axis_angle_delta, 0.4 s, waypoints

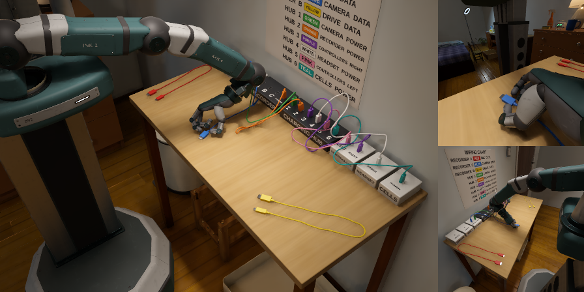R 185 426 6, 40 -54 -74, -80 -60 0, 15, tips 17 26 106, 17 68 108, 6 44 74. Base. Camera 1063 -79 897, -62 39 -68, 57 82 -5

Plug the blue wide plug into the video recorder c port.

position: 0.0 -0.2 -1.1; rotation: 0.21 -0.96 -0.20 0.2; gripper: 1.5; thumb: 0.0 -0.1 0.0; index: 0.0 0.0 0.0; middle: 0.0 0.0 0.0
base: 0.0 0.0 0.0
